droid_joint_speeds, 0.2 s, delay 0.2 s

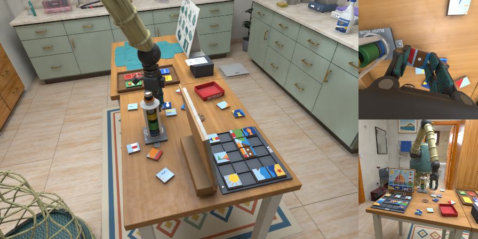R joints 131 1 1 105 -3 -26 58, 732 -223 73, 0 0 -100, 83 56 0, 45. Torso joints 662. Base. Camera 238 -891 653, 53 57 -63, 70 -71 -6

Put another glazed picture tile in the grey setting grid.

[-0.14, 0.18, -0.27, -0.38, 0.20, -0.20, 0.21, 0.73, 0.000, 0.000, 0.000, 0.00]
